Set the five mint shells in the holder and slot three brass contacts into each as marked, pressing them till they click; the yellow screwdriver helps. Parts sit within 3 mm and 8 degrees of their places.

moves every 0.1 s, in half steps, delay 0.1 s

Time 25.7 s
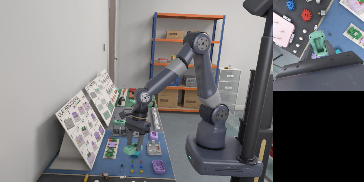C515 R499620468486598485426500567046e565505501

B499448500
B499445501
B500442501
B500438500
B500437500
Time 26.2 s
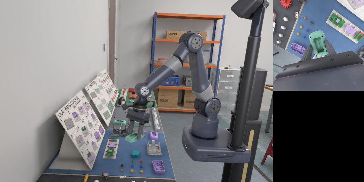C515 R500620498486598485426500567046e566505532

B500435501
B500432501
B500431500
B500428500
B500428501
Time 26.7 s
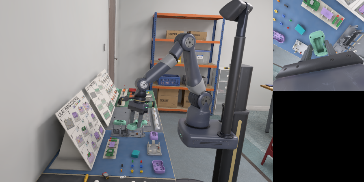C515 R500620538486598485426500567046e566505568

B500426501
B499426500
B499424500
B500425501
B500424501
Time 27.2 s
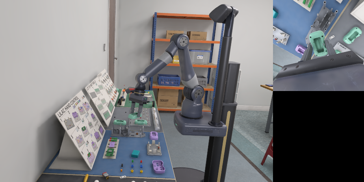C515 R501620574486598485426500567046e566505609

B500425500
B500425500
B500425501
B500424501
B500425501
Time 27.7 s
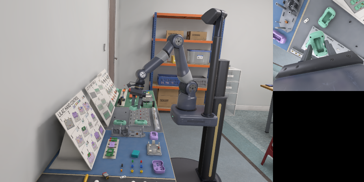C515 R501620615486598485426500567046e566505650

B500427500
B499429500
B499429500
B500430501
B500432501
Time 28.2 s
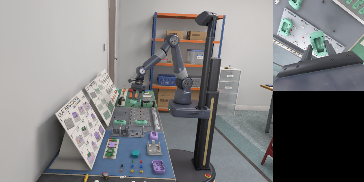C515 R501620654486598485426500567046e567505689

B500435501
B500438500
B500441500
B500443500
B500446501
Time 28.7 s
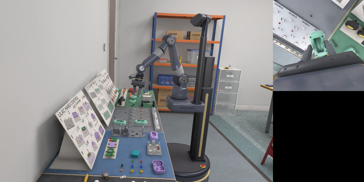C515 R501620688486598484425500567046e567505722

B500448501
B500451500
B500455500
B500459500
B499462500
